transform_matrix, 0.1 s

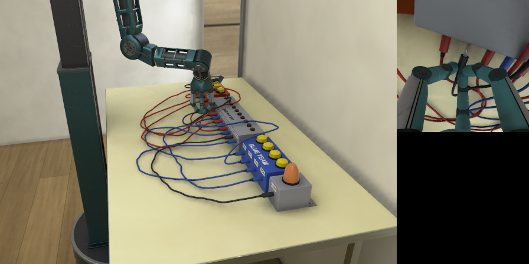R 348 -74 826, 2 0 -100, -21 -98 -1, 5, tips 0 -17 152, 7 4 149, -6 3 149. Base. Camera 9 -1398 1417, 21 87 -45, 97 -24 -1
matrix: 0.977 -0.212 0.019 0.348 -0.212 -0.977 0.004 -0.074 0.018 -0.008 -1.000 0.826; gripper: 0.005; thumb: 0.000 -0.017 0.152; index: 0.007 0.004 0.149; middle: -0.006 0.003 0.149
base: 0.000 0.000 0.000

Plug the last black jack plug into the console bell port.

matrix: 0.977 -0.213 0.019 0.354 -0.213 -0.977 0.005 -0.074 0.018 -0.009 -1.000 0.826; gripper: 0.025; thumb: 0.000 0.013 0.133; index: -0.020 -0.012 0.125; middle: 0.023 -0.014 0.123
